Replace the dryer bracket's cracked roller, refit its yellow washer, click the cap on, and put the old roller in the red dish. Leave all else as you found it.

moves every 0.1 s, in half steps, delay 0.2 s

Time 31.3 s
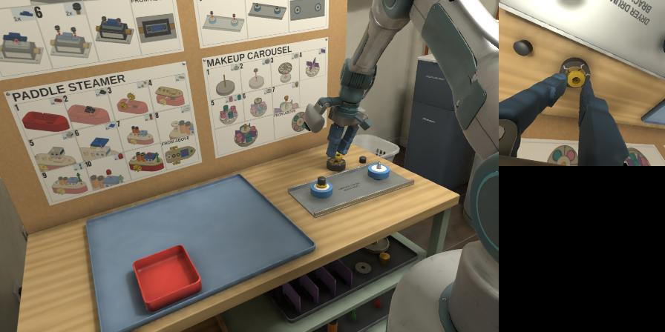C527 R557621493478597510414486451025e572502409

R573472429
R569476433498500500500
R559486443
R545496455
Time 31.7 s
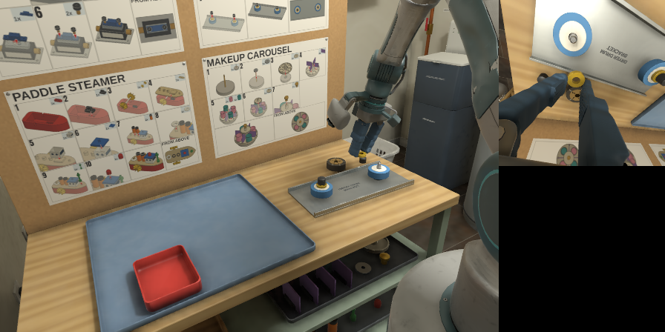C527 R570615481478597510414485451025e579493402

R524506472
R510512488
R502510496
hold
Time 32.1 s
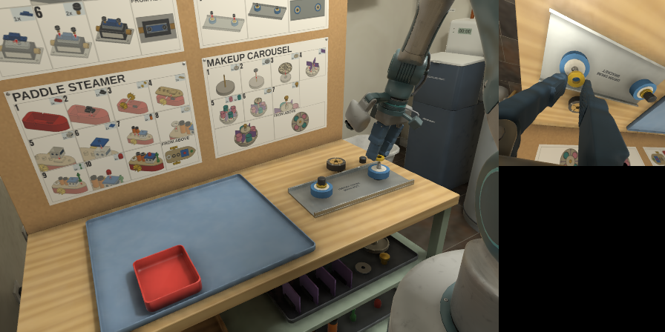C527 R578616473478597509414485451025e584488398

hold
hold
R500500496
R500504498
R500508498
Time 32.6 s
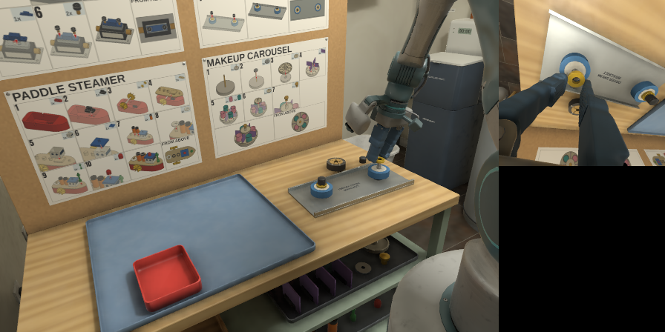C527 R578617473478597509414485451025e584489399

R500510498
R500510498
R500508498
R500506496
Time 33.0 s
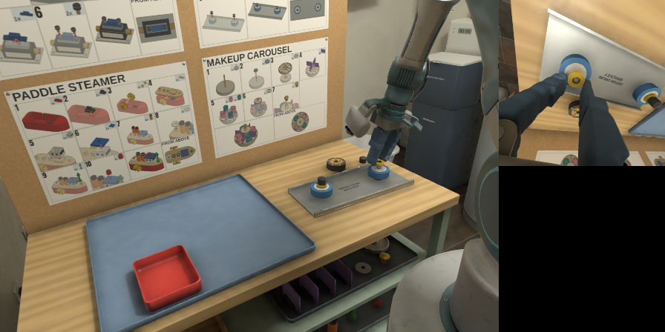C527 R578619473478597509414485452025e584490400

R500508496
R500508496
R500504498
hold
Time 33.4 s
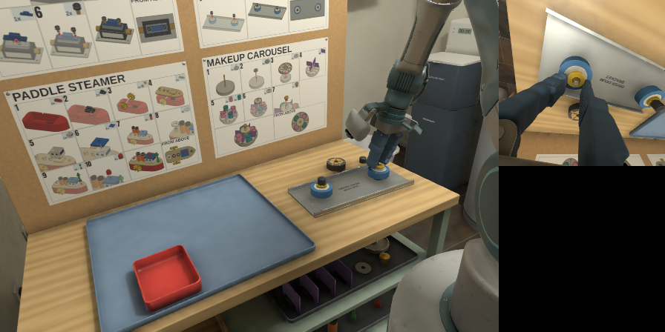C527 R579622473478597509414485452025e584491401

hold
R500498498500500500510
R500498498500500500507
hold
hold
